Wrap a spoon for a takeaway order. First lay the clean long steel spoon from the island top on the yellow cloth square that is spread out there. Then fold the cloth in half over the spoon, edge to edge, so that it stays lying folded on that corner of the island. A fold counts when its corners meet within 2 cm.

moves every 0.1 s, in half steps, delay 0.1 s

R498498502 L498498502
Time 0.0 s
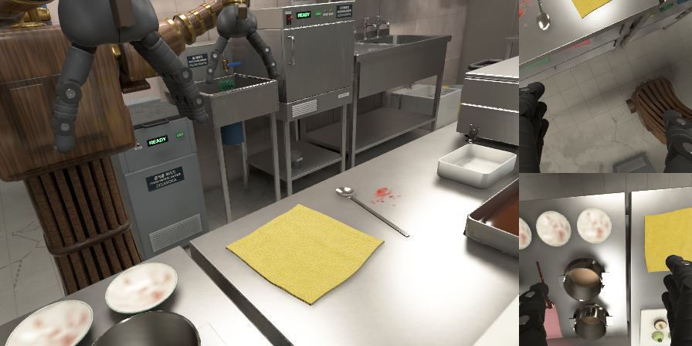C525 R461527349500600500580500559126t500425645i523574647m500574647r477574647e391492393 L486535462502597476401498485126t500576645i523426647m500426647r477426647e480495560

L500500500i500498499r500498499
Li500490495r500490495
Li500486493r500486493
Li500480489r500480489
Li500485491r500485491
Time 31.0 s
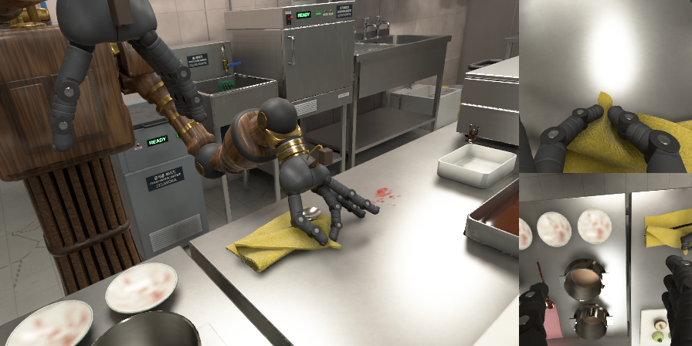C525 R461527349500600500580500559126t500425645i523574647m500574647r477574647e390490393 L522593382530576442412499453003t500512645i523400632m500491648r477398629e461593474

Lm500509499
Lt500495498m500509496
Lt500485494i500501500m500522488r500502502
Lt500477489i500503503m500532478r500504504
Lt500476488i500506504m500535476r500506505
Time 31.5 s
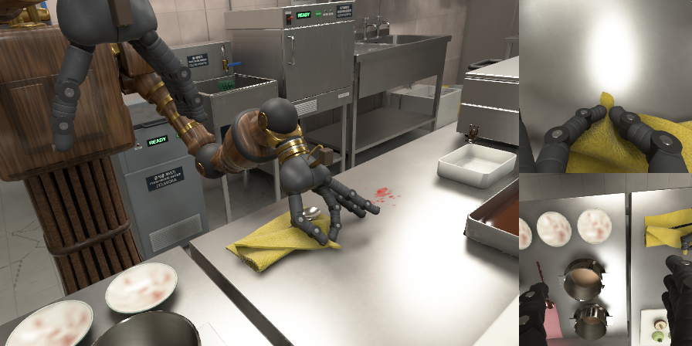C525 R461527349500600500580500559126t500425645i523574647m500574647r477574647e390490393 L522593382530576442412499453001t500513645i523402633m500494648r477399630e461593474

L500508500i500505504r500506505
Li500506504r500506505
Li500507504r500506505
L500508500502500502500i500505503r500506505
Li500506503r500506505
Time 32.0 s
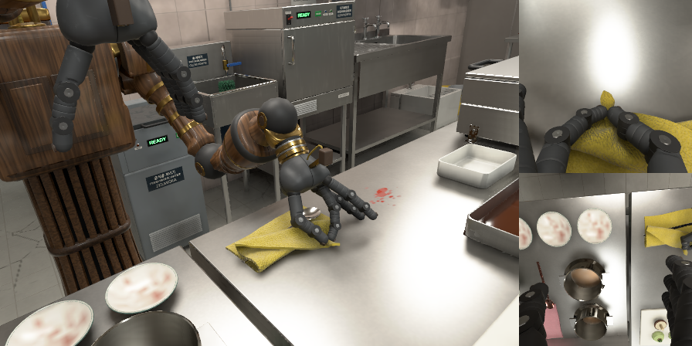C525 R461527349500600500580500559126t500425645i523574647m500574647r477574647e390490393 L522593382530576443412500453000t500511644i523412640m500495647r477402633e461593474

Li500507504r500506505
hold
Li500505502r500507506
L500496502i500503501r500509506
L499488504498504502500i500503501
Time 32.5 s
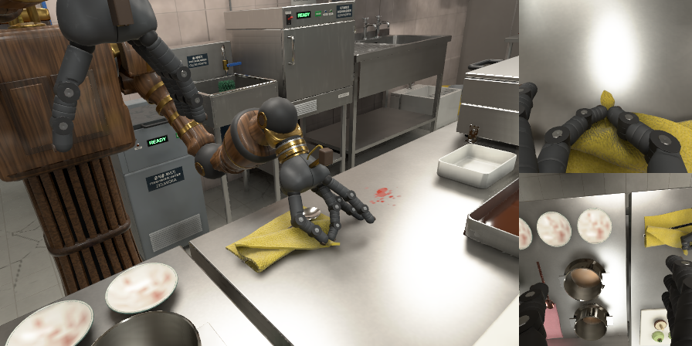C525 R461527349500600500580500559126t500425645i523574647m500574647r477574647e390490393 L522593382530577443412500453000t500511644i523420644m500495647r477403634e461593474

L498476510494508499500r500507505
L494462519490510498500r500507504
L489456532489516496500t500483492i500502501m500527484r500507504
L482462545487520495500t500486494m500522487
L479480551485522495500t500489495m500519489r500505503
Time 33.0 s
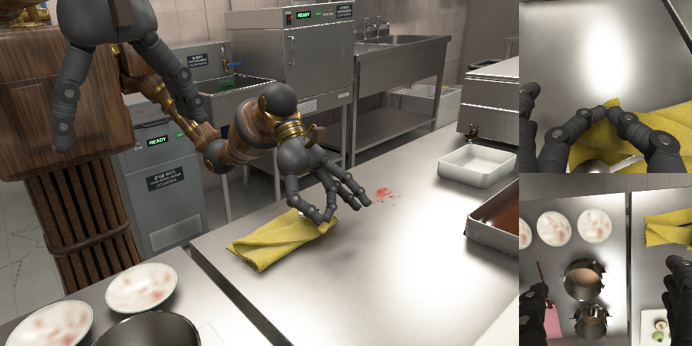C525 R461527349500600500580500559126t500425645i523574647m500574647r477574647e390490393 L520584387526572435407499462000t500511644i523423645m500494647r477416642e465593481

R500500502 L477496550483522494500t500486494m500523487r500504502
L477508542486520497500t500484492m500526484
L480516526490514498500t500482491i500499500m500529482
L487516514494508499500t500483492m500527484r500502500
Lt500489495i500501500m500519490r500502501
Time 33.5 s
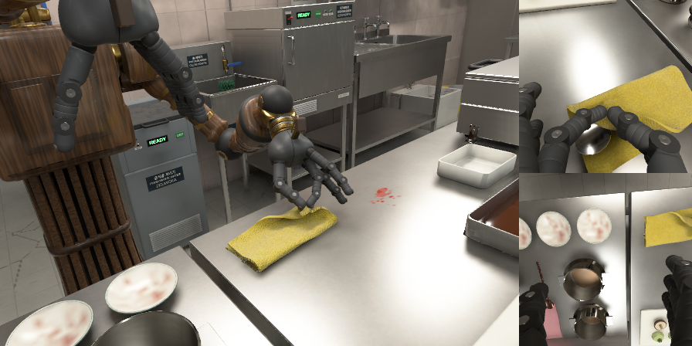C525 R461527349500600500580500559126t500425645i523574647m500574647r477574647e390490393 L514585398517562424403500478000t500511645i523423645m500494647r477420645e470593506

Lt500490496i500501500m500518491r500502501
R500498502
R502498502 Lr500501500
Li500499500
hold
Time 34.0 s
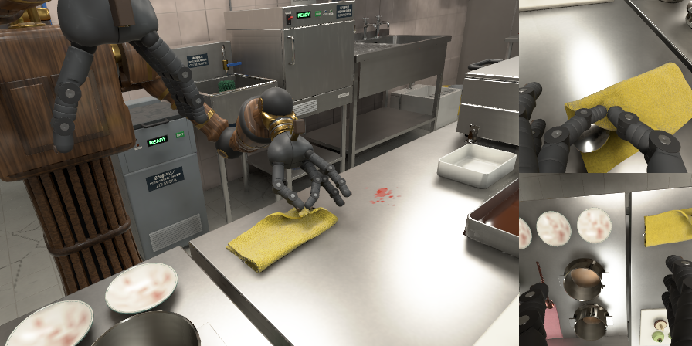C525 R461527349500600500580500559126t500425645i523574647m500574647r477574647e391491393 L514586399517562423402499478000t500511645i523423646m500494648r477423646e470593509

hold
hold
hold
hold
hold
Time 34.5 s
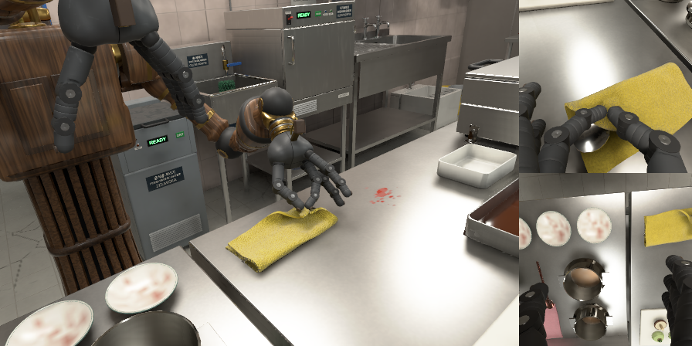C525 R461527349500600500580500559126t500425645i523574647m500574647r477574647e391491393 L514586399517562423402499478000t500511645i523423646m500494648r477423645e470593509

hold
hold
hold
R498498502
R500500500 L502500500
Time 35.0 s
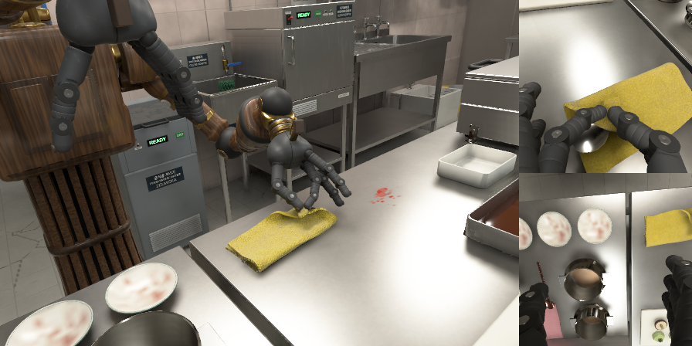C525 R461527349500600500581500559126t500425645i523574647m500574647r477574647e390491393 L514586398516562423402499479000t500511645i523423646m500494647r477423645e470593509

R502500500
hold
hold
hold
hold
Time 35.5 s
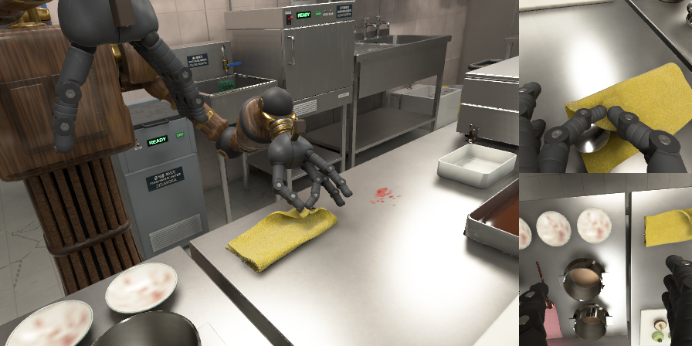C525 R461527349500600500580500559126t500425645i523574647m500574647r477574647e391491393 L514586398517562423402499478000t500511645i523423646m500494647r477423645e470593509

L498500500500502500500
hold
hold
hold
R500500500
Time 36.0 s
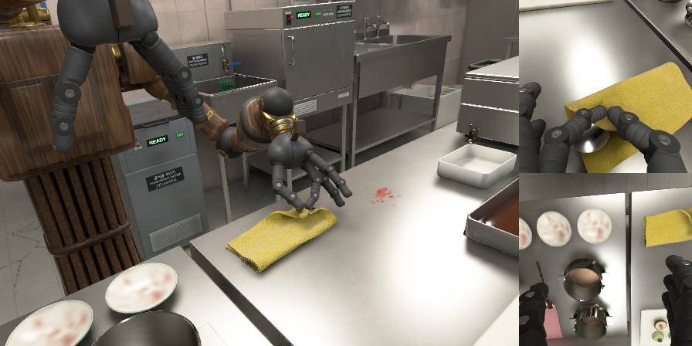C525 R461527349500600500580500559126t500425645i523574647m500574647r477574647e390489393 L514586398516562423402499479000t500511645i523423646m500494647r477423645e471593509

hold
hold
hold
hold
hold
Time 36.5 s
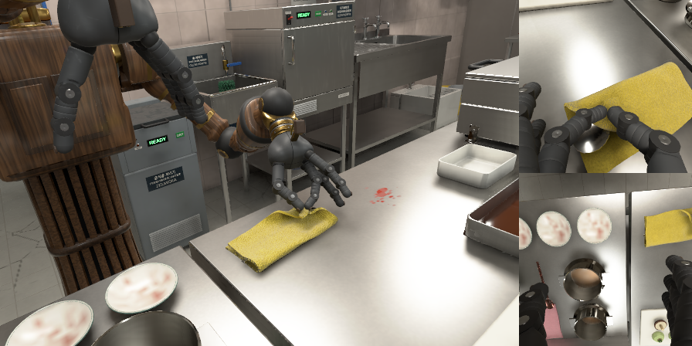C525 R461527349500600500580500559126t500425645i523574647m500574647r477574647e390490393 L514586398516562423402499479000t500511645i523423646m500494647r477423645e470593509

hold
hold
hold
hold
hold
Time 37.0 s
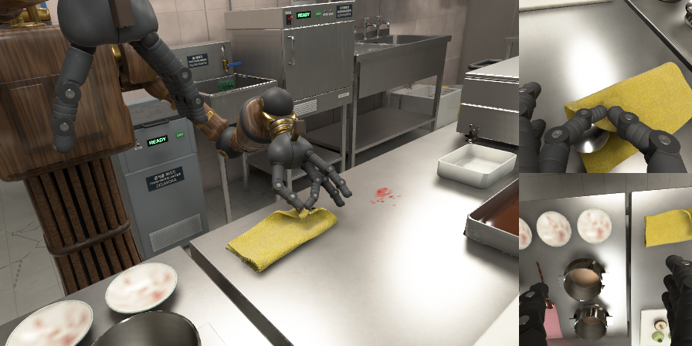C525 R461527349500600500580500559126t500425645i523574647m500574647r477574647e390490393 L514586398516562423402499479000t500511645i523423646m500494647r477423645e470593509

hold
hold
hold
hold
hold
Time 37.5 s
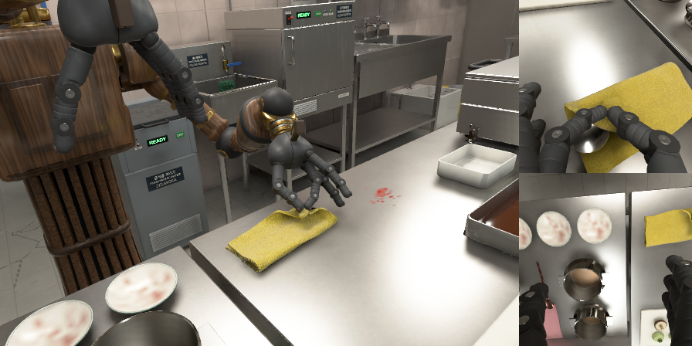C525 R461527349500600500580500559126t500425645i523574647m500574647r477574647e390490393 L514586398516562423402499479000t500511645i523423646m500495647r477423645e470593509

hold
Lt500490496
Lt500488495m500518490
Lt500490496m500515492
hold
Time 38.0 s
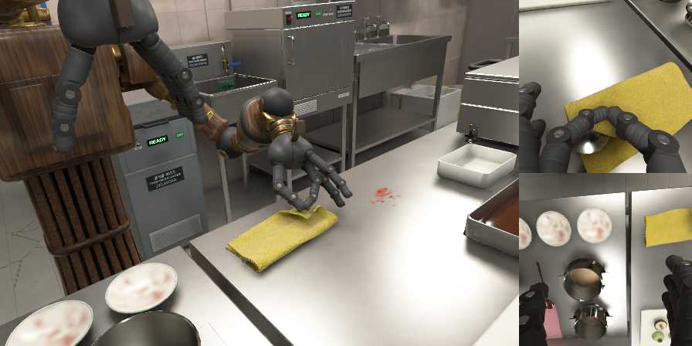C525 R461527349500600500580500559126t500425645i523574647m500574647r477574647e390490393 L514586398516562423402499479000t500510644i523423646m500498646r477423645e471593509

hold
hold
hold
L498498498t500493497i500498499m500511494r500497499
L498496500500498500500t500506500i500488493m500495499r500488494
